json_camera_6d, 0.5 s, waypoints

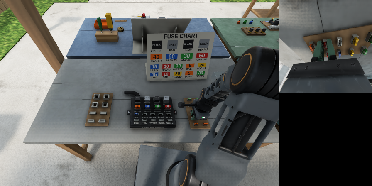R 307 129 737, 1 58 81, 0 -81 58, 14. Base. Head 8 54. Camera 703, 0 -59 -81
{"arm": {"position": [0.307, 0.129, 0.737], "rotation": [-1.000, 0.005, 0.004, -0.002, -0.811, 0.585], "gripper": 0.014}, "base": [0.000, 0.000, 0.000], "head": [0.139, 0.939]}

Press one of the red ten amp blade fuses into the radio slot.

{"arm": {"position": [0.307, 0.130, 0.737], "rotation": [-1.000, 0.005, 0.004, -0.002, -0.812, 0.584], "gripper": 0.000}, "base": [0.000, 0.000, 0.000], "head": [0.137, 0.939]}
